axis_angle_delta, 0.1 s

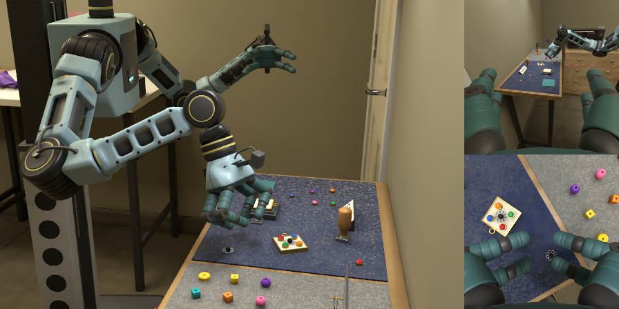R 410 -542 48, 33 -28 -90, -66 -75 -1, 23, tips 19 -20 108, 19 20 108, -19 19 108, -19 -20 108. L 481 89 227, -1 -100 -7, -100 2 -4, 112, tips 19 66 131, 19 -66 131, -19 -66 131, -19 66 131. Camera 389 -1342 467, -1 94 -33, 100 1 0

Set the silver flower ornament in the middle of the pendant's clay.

right position: -1.4 -0.6 -1.0; rotation: 0.38 0.75 -0.54 2.8; gripper: 2.6; thumb: 0.0 -0.2 0.0; index: 0.0 0.2 0.1; middle: 0.0 0.2 0.1; ring: 0.0 -0.2 0.1
left position: 0.0 0.0 0.0; rotation: -0.74 -0.64 0.23 0.1
